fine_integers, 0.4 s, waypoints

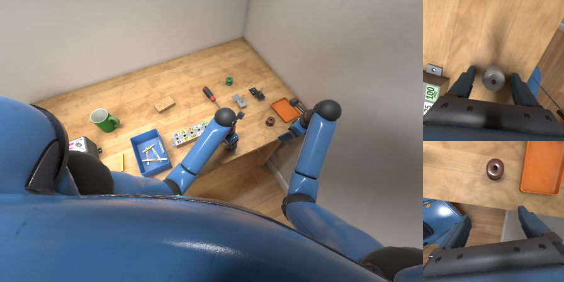R 562 -205 77, 20 18 -96, 87 -49 8, 94. L 459 45 23, 10 -9 -99, -62 -79 1, 70. Camera 91 17 757, 43 12 -89, 27 -96 0
56223,-20464,7698,-26342,-15517,-4068,9400,45899,4497,2285,29145,-10080,1947,7000

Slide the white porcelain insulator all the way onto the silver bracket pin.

56228,-20469,7702,-26342,-15518,-4071,9400,45925,4484,2257,29144,-10079,1944,5899
